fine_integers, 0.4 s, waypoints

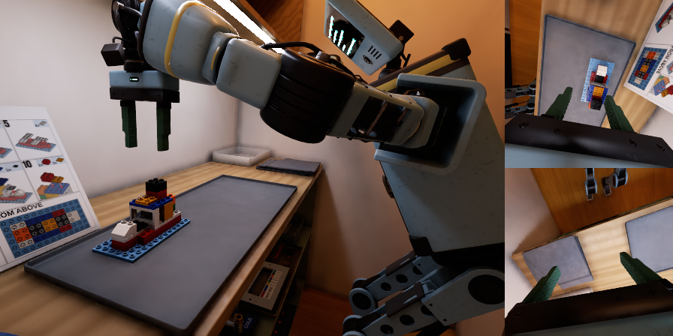R 401 -201 1126, -1 0 -100, 0 100 0, 110. L 496 560 1057, -1 1 -100, 99 15 -1, 60. Camera 115 890 1125, 43 -87 -22, -89 -46 6
40143,-20099,112563,-14,-31339,5,11000,49650,56000,105715,-20450,-23697,48,5970

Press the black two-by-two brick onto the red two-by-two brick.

done
